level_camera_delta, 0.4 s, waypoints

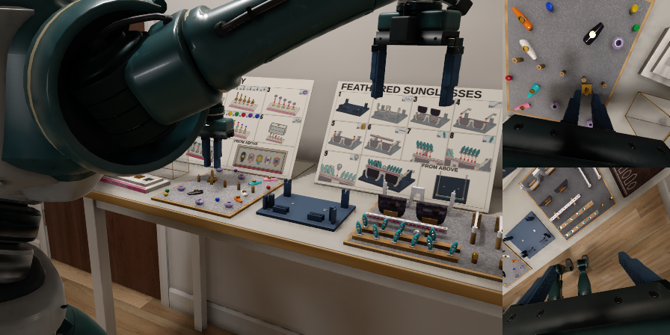R 248 80 680, 0 100 0, 61 0 -79, 110. L -102 315 1107, 0 100 0, -90 0 44, 20. Base. Camera 376, 0 28 96, 100 -1 0

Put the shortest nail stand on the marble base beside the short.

R500500500 L500527500 B500500500
